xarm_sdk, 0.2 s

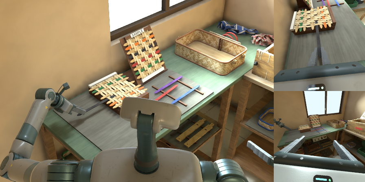R 341 -450 1108, 89 37 -25, 33 -92 -19, 128. L 743 324 921, 48 -48 -74, -71 -70 0, 15. Base. Camera -573 9 2030, 80 2 -60, 2 -100 -1
right.set_servo_cartesian([341.2, -450.3, 1108.3, -142.5, -71.3, -16.4])
right.set_gripper_position(850)
left.set_servo_cartesian([742.6, 323.8, 920.6, -179.8, -42.6, -45.4])
left.set_gripper_position(98)
base.move(0.0, 0.0, 0.0)

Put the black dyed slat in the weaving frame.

right.set_servo_cartesian([341.2, -450.1, 1108.3, -142.5, -71.4, -16.5])
left.set_servo_cartesian([773.2, 292.4, 920.4, -179.4, -42.9, -45.7])
left.set_gripper_position(0)
